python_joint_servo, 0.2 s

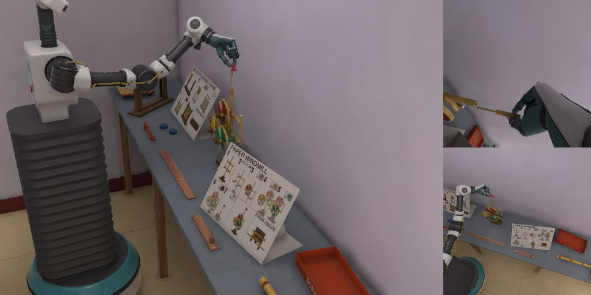R joints 75 -6 54 -49 -84 -25, 671 -324 1266, -5 -80 -60, 100 -7 1, 0, tips 15 35 125, 16 56 126, 6 44 71, -10 41 63, -21 40 57. Torso joints 369. Base. Camera -218 -2076 1917, 38 80 -47, 90 -43 1
arm.servo_j([1.316, -0.110, 0.938, -0.858, -1.465, -0.431])
arm.gripper.move(0.000)
arm.move_thumb(0.015, 0.035, 0.125)
arm.move_index(0.016, 0.056, 0.126)
arm.move_middle(0.006, 0.044, 0.071)
arm.move_ring(-0.010, 0.041, 0.063)
arm.move_little(-0.021, 0.040, 0.057)
torso.move(0.369)
base.move(0.000, 0.000, 0.000)

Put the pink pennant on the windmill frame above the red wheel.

arm.servo_j([1.307, -0.112, 0.947, -0.868, -1.457, -0.412])
arm.move_thumb(0.015, 0.038, 0.124)
arm.move_index(0.016, 0.053, 0.125)
